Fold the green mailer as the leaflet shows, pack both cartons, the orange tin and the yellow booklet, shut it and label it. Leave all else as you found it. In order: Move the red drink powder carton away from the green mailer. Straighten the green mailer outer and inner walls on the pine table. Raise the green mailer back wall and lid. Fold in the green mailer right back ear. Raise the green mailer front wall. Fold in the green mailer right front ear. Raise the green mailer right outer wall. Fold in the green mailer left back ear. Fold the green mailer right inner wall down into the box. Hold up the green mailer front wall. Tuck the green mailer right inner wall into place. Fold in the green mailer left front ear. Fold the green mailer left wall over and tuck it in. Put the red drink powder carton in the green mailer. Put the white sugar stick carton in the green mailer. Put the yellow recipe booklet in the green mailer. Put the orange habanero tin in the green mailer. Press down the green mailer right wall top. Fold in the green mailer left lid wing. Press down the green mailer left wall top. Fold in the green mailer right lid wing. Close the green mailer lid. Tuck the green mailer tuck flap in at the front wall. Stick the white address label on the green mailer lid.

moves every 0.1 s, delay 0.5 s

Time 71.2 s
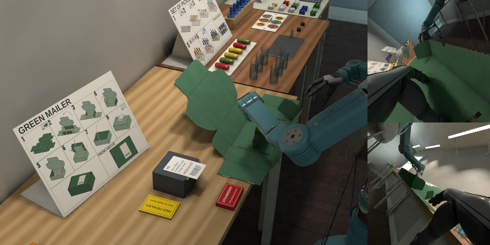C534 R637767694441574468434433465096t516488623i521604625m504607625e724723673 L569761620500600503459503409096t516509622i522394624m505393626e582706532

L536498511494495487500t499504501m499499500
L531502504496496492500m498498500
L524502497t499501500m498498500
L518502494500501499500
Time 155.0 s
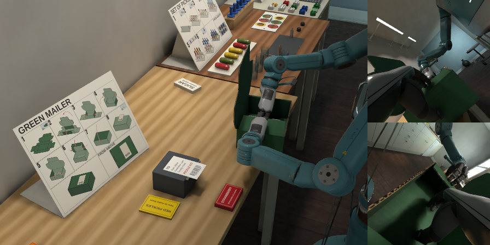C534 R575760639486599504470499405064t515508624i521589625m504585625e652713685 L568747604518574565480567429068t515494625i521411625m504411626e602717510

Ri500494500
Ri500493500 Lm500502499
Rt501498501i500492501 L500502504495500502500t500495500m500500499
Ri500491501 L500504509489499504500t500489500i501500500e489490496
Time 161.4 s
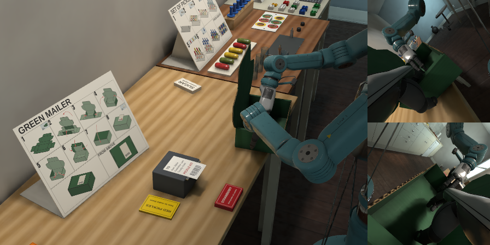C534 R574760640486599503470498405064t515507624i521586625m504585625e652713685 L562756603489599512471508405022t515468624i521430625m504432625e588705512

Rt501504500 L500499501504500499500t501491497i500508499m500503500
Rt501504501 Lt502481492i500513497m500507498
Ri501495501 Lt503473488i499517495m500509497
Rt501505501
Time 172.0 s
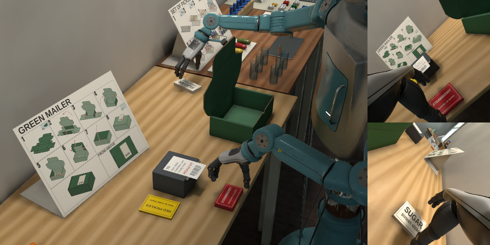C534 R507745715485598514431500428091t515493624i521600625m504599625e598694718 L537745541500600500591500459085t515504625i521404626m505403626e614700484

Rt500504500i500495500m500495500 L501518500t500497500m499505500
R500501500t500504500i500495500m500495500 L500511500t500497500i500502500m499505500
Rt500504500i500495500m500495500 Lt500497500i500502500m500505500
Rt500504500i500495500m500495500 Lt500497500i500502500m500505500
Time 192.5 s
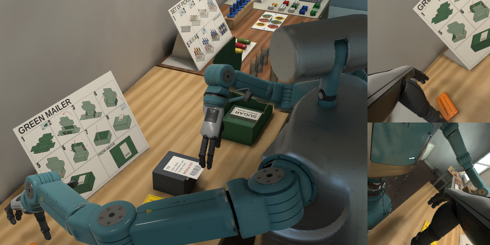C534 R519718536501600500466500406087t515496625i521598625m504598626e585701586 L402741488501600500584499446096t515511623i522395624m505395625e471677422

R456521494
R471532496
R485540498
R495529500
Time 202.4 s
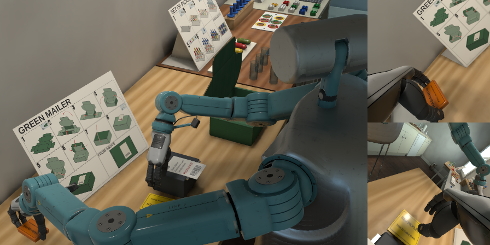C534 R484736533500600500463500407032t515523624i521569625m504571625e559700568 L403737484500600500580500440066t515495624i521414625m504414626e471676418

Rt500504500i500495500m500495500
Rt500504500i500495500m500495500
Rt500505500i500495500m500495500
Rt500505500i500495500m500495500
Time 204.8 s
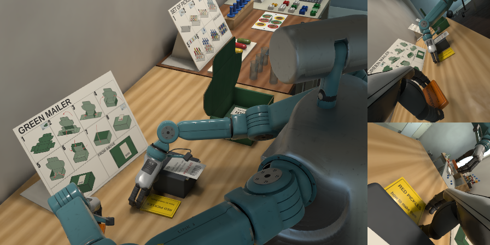C534 R471761538476597509455497411042t515518625i521576626m504575626e561707561 L447731474499600500493500400066t515495624i521414625m504414626e479672390

R520501493
R510500497
hold
hold
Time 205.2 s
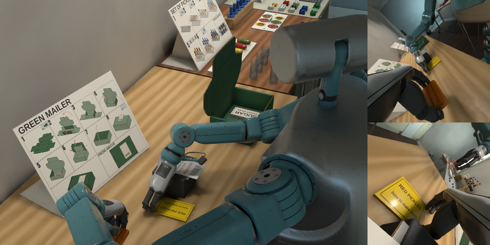C534 R481761534475596510455497411042t515518625i521576626m504575626e571713565 L458731472500600500464500407066t515495624i521414625m504414626e480673388

hold
hold
R499501500i500501500
Ri500501499
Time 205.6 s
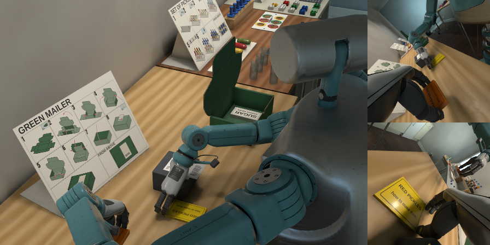C534 R489761531475596510455497411042t515518625i521575626m504575626e578716567 L459731472500600500464500407066t515495624i521414625m504414626e480673389

Rt500501500
hold
Ri500500501
hold
R499498501t499494500i500505501m500506500
R499491501t499487499i500512500m500511500
R501487500500500499500t500483500i500517500m500516500
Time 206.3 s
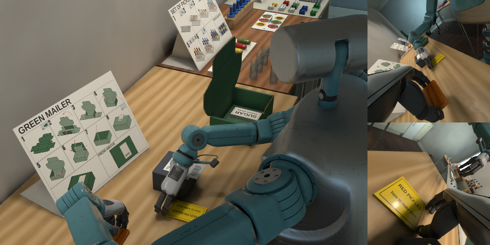C534 R489761531476597510455498411042t515518625i521576625m504575626e578716567 L459731472500600500464500407066t515495624i521414625m504414626e480673389

R505489498499499497500t500483500i500517500m500517500
R507493497499498495500t500487500i500512499m500513499
R508496497499498495500
R510498496499498495500t501493499m500503500
R511499496498498495500t502494499 L501500500
R511500497498499495500t503493499
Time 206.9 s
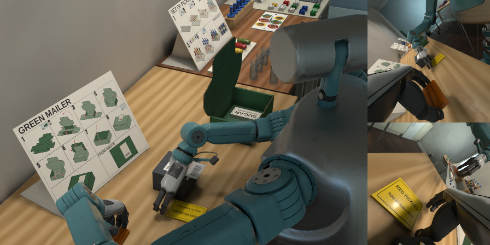C534 R489758531476597509455498411065t515507624i521587626m504586626e577715568 L459731472500600500464500407066t515495624i521414625m504414626e480673389

R511500497499499494500
R512501497499498494500
R512501497499498494500t505492498
R512501497499499494500
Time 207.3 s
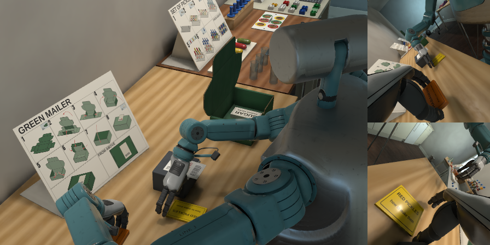C534 R492756529483598507457499410087t513497625i521599625m504599625e576714568 L458731472500600500464500407066t515495624i521414625m504414626e480673389

R510500497498499495500t502496499
R509501496498498495500t499502500
R508504496499498496500t498504501
R506507497499499497500
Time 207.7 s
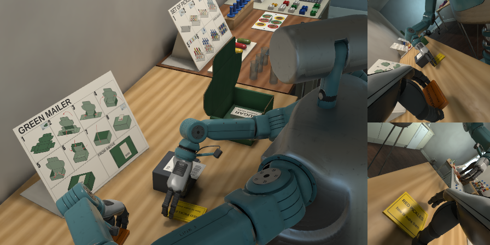C534 R497755527490599504460500408088t513497625i521599625m504600625e576714569 L459731472500600500464500407066t515495624i521414625m504414626e480673389

R503510498
R501511499
R500511500
R500508500 Lt499488500i501508500m500504499
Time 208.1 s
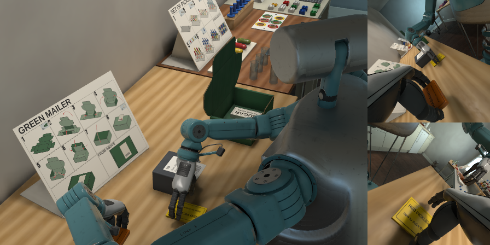C534 R502756526498600502462501407094t517491624i521599625m504600625e577714569 L459731472500600500464500407066t515495624i521414625m504414626e480673389

R500504500
hold
R500502501
R500502501501500499500
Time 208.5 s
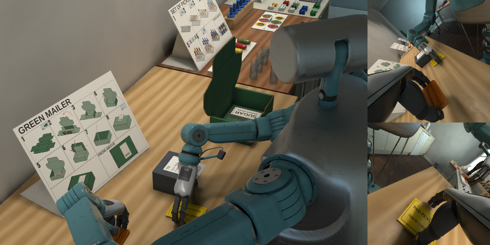C534 R504760525500600501463501407090t515494625i521599625m504600625e577715568 L459731472500600500464500407066t515495624i521414625m504414626e480673389

hold
hold
R500502501500500500500t500504500i500493500m500495500 Lt502488500
R500503501499500500500
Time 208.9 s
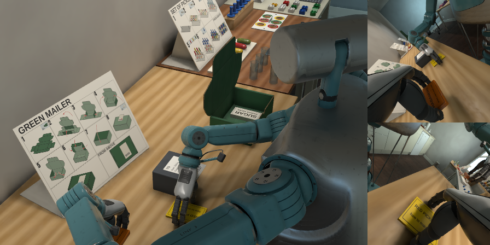C534 R503761525500600500463500407090t515494625i521599625m504599625e577715567 L459731472500600500464500407066t514495624i522415625m504414625e480673389

Rt500504499i500494500m500495500
R501502501500500500500t500504499i500494500m500494500
Rt500505500i500493500
Rt500507500i500494500m500494500
Rt500508500i500494500m500494500
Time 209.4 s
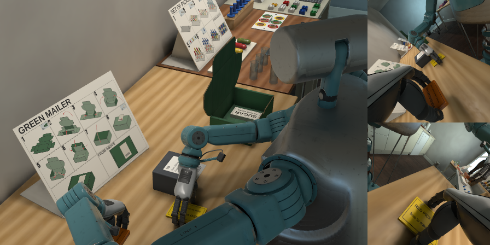C534 R503761525500600500463500407088t515495625i521597625m504599625e577715567 L459731472500600500464500407066t514495624i522415625m504414625e480673389

Rt500503501i500499501
Rm500495501
Ri500499500m500495500
Rt500501500i500501500m500495500
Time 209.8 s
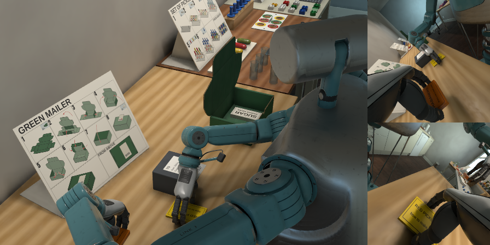C534 R503761525499600499463499407077t515499624i521588625m504594625e578716567 L459731472500600500464500407066t515495624i522415625m504414625e480673389

Rm499500500
Rt500506500i500498500m500499500
Rt500510501i500495500
Rt500512501i500493500m500497500
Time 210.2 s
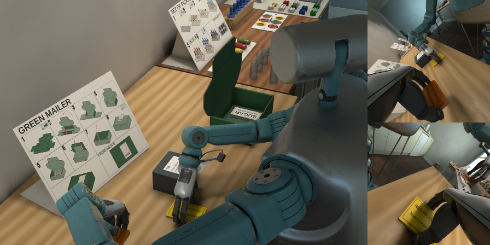C534 R503761525499600499463499407072t515501624i521587626m504588625e578716567 L459731472500600500464500407066t515495624i522415625m504414625e480673389

hold
Rt500512501i500493500m500495500
R500499500
R500496500 Lt502487500i499508500
R500494500
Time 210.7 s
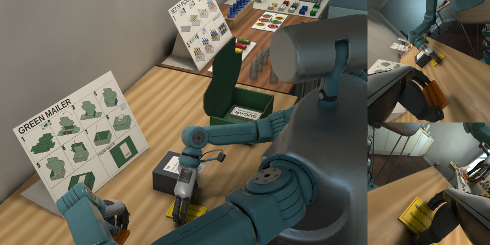C534 R503761525499600499463499407071t515501624i521587625m504587625e578716567 L459731472500600500464500407066t515495624i522415625m504414625e480673389

R500492500
R500488500
R500481501
R500470501
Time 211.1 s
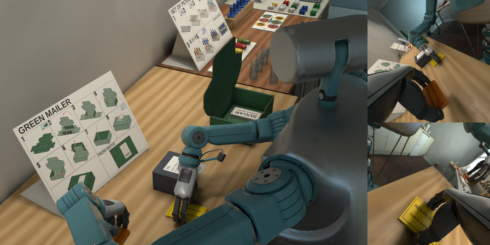C534 R503761525500600499463499407069t515502625i521586626m504586625e578715567 L459731472500600500464500407066t515495624i522415625m504414625e480673389

R500461500
R500456501
R502457504500501499500
R508463517500503500500
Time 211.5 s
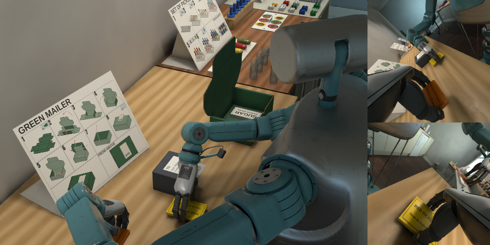C534 R503757525500600499463499407069t515502625i521586626m504586625e577715568 L459731472500600500464500407066t516495624i521414626m504414625e480673389

R514472531500506500500
R519485541500508499500
R520496547500508499500
R521501549500509500500
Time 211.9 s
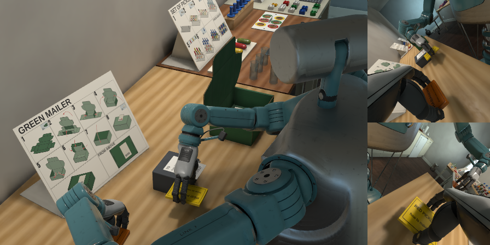C534 R503740526499600500463499407069t515502625i521586626m504586625e575710572 L459731472500600500464500407066t516495624i521414626m504414625e480673389

R522501550500509500500 Lt500488500
R523502550500509499500
R522502550500509499500
R521502549500509500500
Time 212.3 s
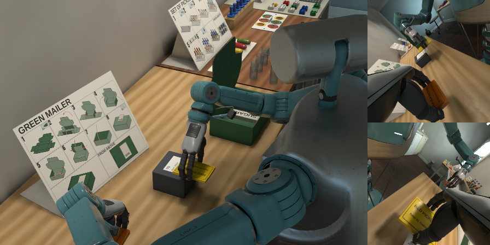C534 R510730540500600500454500411069t515502625i521586626m504586625e580706580 L459731472500600500464500407066t516495624i521414626m504414625e480673389

R522502549501509500500
R522501550501509500500
R520501547500508499500
R513501529500505499500
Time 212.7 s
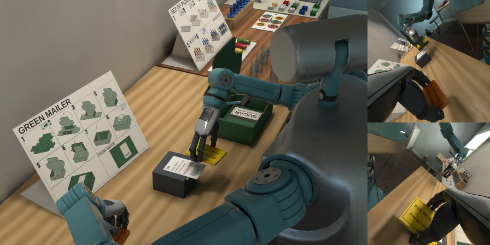C534 R520731561500600499443499418069t515502625i521586626m504586625e596703588 L459731472500600500464500407066t515495624i521414626m504414625e480673389

hold
hold
hold
hold
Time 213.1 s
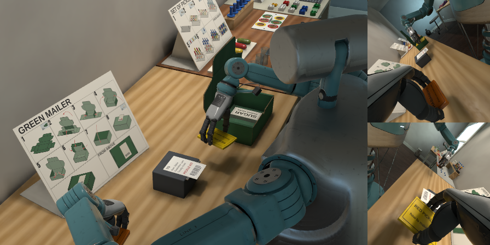C534 R529731582499600500432500426069t515502625i521586626m504586625e610699592 L459731472500600500464500407066t515495624i521414626m504414625e480673389

hold
B500498500
B500493501
R500500501 B500486502
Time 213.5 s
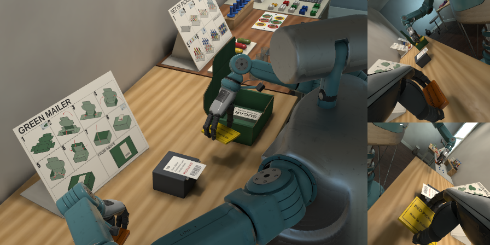C534 R531731587500600500430500428069t515502625i521586626m504586625e614697593 L459731472500600500464500407066t515495624i521414626m504414625e480673389

B500478502
Rt501511500i499493500 B500471503
B500464504
Lt499488500m501504500 B500457505
B500452505
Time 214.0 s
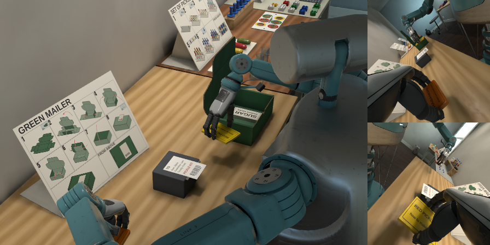C534 R532731587500600500431500428069t515502625i521586626m504586625e614697594 L459731472500600500464500407066t515495624i521415626m504414625e481673390

B501447505
B501442506
B500438507
B500436507
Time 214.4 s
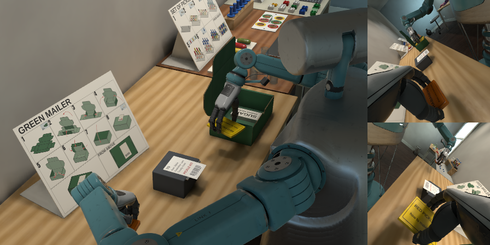C534 R537731598500600500431500427069t515502625i521586626m504586625e619697605 L466731482500600500465500406066t515495624i521415626m504414625e488673399

B501434507
B501432508
Lt502488500m500504499 B501430508
B500430507
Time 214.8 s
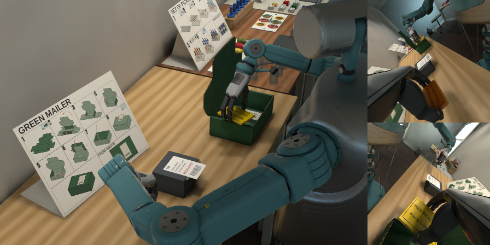C534 R547731617500600500432500426069t515502625i521586626m504586625e629697626 L478731500500600500466500406066t514495624i521415626m505414625e502673417

B500431507
B501433507
B501436507
B500439507
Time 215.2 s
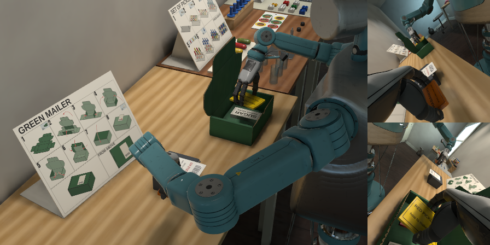C534 R560731641500600500434500425069t515502625i521586626m504586625e642697652 L493731523500600500468500405066t514495624i521415626m505414625e519673441

B500443507
B501448506
B501453505
Rt499510500 B500459504
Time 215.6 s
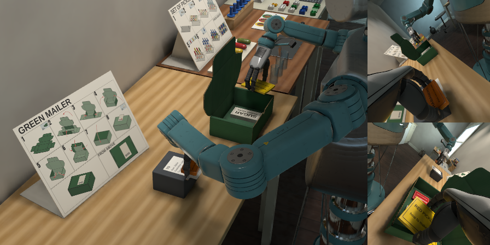C534 R572731667500600500436500423069t515502625i521586626m504586625e654697679 L509731547500600500471500404066t515495624i521415626m504414625e536673466

B500465504
B500472503
B500479502
B500486501
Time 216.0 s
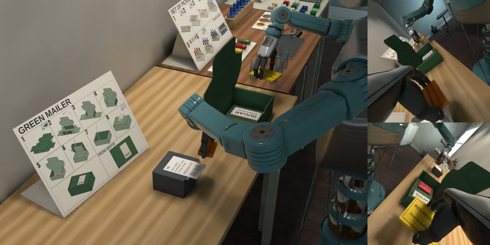C534 R582731689500600500438500422069t515502625i521586626m504586625e663697703 L521731567500600500473500404066t515495624i521415626m504414625e550673486

B500493501
hold
hold
hold
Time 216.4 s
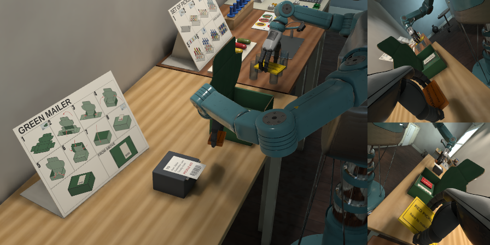C534 R588731703500600500438500421069t514502624i521586626m504586625e669697717 L528731580500600500474500404066t515495624i521415626m504414625e558673500

hold
R489501480500498500500
R478502460500496500500
R473502451500495500500
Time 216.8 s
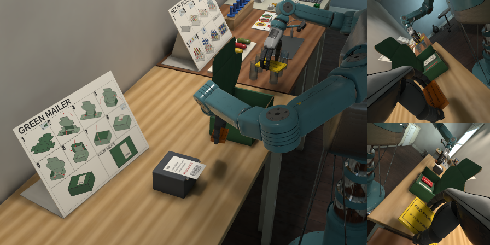C534 R589731706500600500439500421069t514502624i521586626m504586625e670697721 L530731583500600500474500403066t515495624i521415626m504414625e560673503

R474502451500494500500
R475502452500494500500
R474502452500495501500
R473502451500495501500
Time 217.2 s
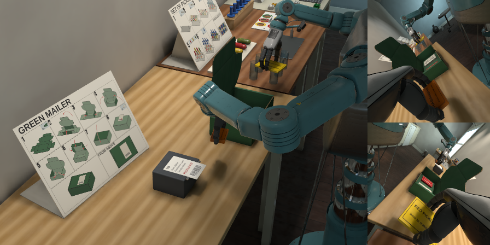C534 R588732703500600500440500420069t514502624i521586626m504586625e668698720 L530731583500600500474500403066t515495624i521415626m504414625e560673503

R474504452500495500500t501511501
R476509456500495500500
R479516462499496501500
R486528476499497501500
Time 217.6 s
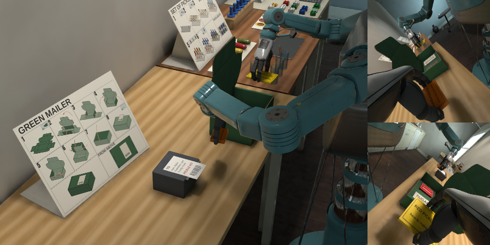C534 R576733682501600500446501416069t514502624i521586626m504586625e654703714 L530731583500600500474500403066t515495624i521415626m504414625e560673503

R493538491
R498538499
R499531501
R500523501
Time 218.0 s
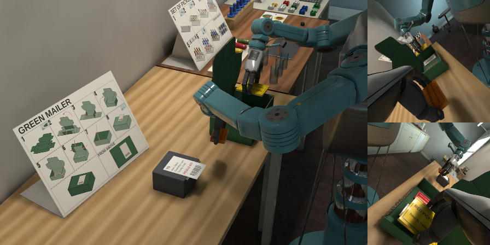C534 R565735662501600501453501412069t515502625i521586626m504586625e639706704 L530731583500600500474500403066t515495624i521415626m504414625e560673503

R500516501
R500508500
R500503500
hold
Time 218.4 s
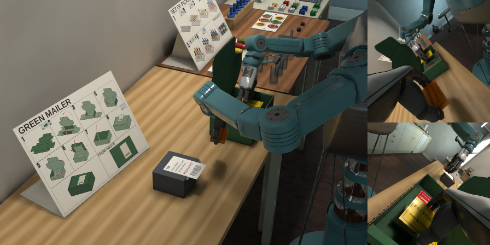C534 R561749656500600500455500411069t515502625i521586626m504586625e636710697 L530731583500600500474500403066t515495624i521415626m504414625e560673503

hold
R500499500t500509500i500495500m500497500
R500496500t500503500i500498500m500499500
R500484499t500499500i500501500m500501500
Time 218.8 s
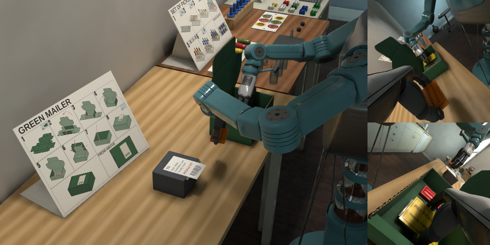C534 R561756656500600500455500411069t515502625i521586626m504586625e637712696 L530731583500600500474500403066t515495624i521415626m504414625e560673503

R500470499t500499500i500502500m500501500 L501500503
R501458501t500498500i500502500m500502500 L508501521500502500500
R504454505500501500500t500498500i500502500m500503500 L516502540500505500500
R511464520500504500500t500494500i500509500m500509500 L521502550500506500500
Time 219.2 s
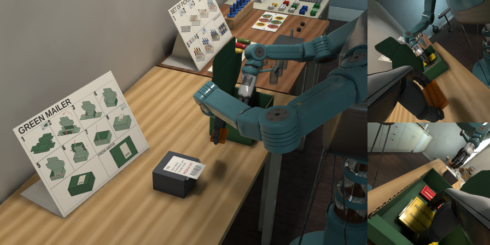C534 R561756656500600500455500411069t515502625i521586626m504586625e637712696 L530731583500600500474500403066t515495624i521415626m504414625e560673503

R519478535500506500500i500509500m500509500 L521502550500506500500
R524489543500506499500t500498500 L521502550500505501500e484506537
R524494545500506499500t501502500 L521503550500505501500e485505540
R524496546500507500500i500501500 L520502550500506500500e488506542
